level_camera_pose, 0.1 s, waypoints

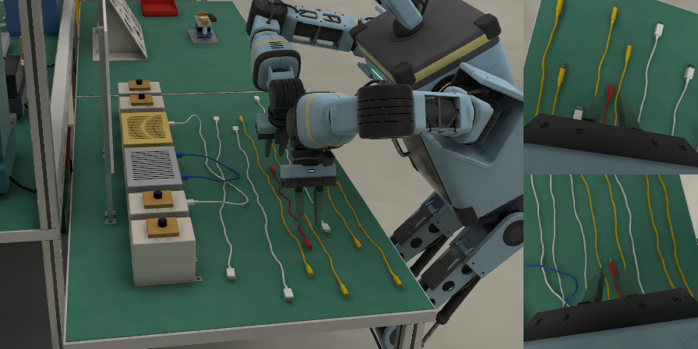R 70 807 1736, -8 91 42, 98 0 19, 26. L 141 809 1396, 8 90 -42, -98 0 -20, 26. Base. Camera 868, 2 45 89, 100 -5 0
R517702684492591542598500519026 L535702599508590458402500480026 B500500500

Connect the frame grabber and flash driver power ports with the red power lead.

R517702684492591542598500519022 L535702599508590458402500480016 B501500500
